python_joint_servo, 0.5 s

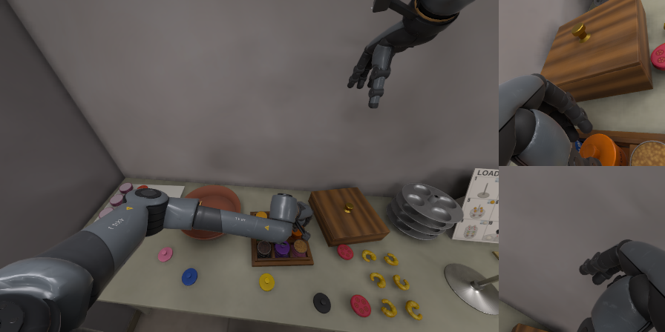R joints 85 70 -40 89 -103 96 -145, 578 -187 578, 0 0 -100, 100 0 0, 96, tips 17 -13 122, 29 106 123, 6 107 125, -18 107 121. L joints 57 26 -86 95 27 -49 58, 509 -127 100, 0 0 -100, -74 68 0, 28, tips 17 -25 124, 25 -69 125, 6 -69 124, -13 -40 66. Torso joints 813. Base. Camera 133 12 724, 73 10 -67, 14 -99 0
right.servo_j([1.477, 1.222, -0.697, 1.554, -1.793, 1.673, -2.532])
right.gripper.move(0.096)
right.move_thumb(0.017, -0.013, 0.122)
right.move_index(0.029, 0.106, 0.123)
right.move_middle(0.006, 0.107, 0.125)
right.move_ring(-0.018, 0.107, 0.121)
left.servo_j([0.999, 0.453, -1.503, 1.653, 0.478, -0.855, 1.006])
left.gripper.move(0.028)
left.move_thumb(0.017, -0.025, 0.124)
left.move_index(0.025, -0.069, 0.125)
left.move_middle(0.006, -0.069, 0.124)
left.move_ring(-0.013, -0.040, 0.066)
torso.move(0.813)
base.move(0.000, 0.000, 0.000)

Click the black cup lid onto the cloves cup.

right.servo_j([1.478, 1.221, -0.697, 1.553, -1.793, 1.673, -2.533])
left.servo_j([0.971, 0.423, -1.567, 1.848, 0.381, -0.965, 1.040])
left.move_index(0.026, -0.069, 0.125)
left.move_ring(-0.013, -0.040, 0.067)
